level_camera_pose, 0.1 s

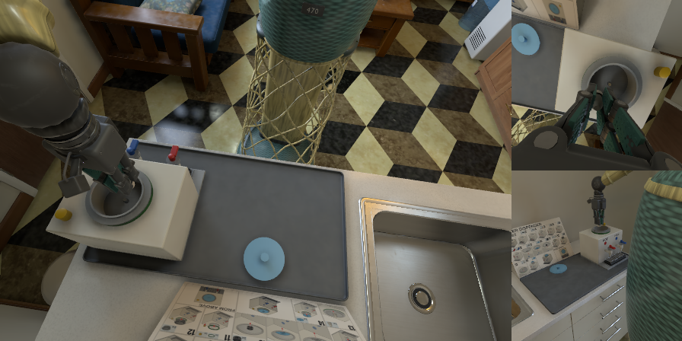R -231 437 203, 1 100 1, -98 0 18, 13. Base. Camera 708, 5 88 46, 100 -6 0
R442609301501600501402500518013 B500500500

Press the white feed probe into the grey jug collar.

R435611299500600500402500518000
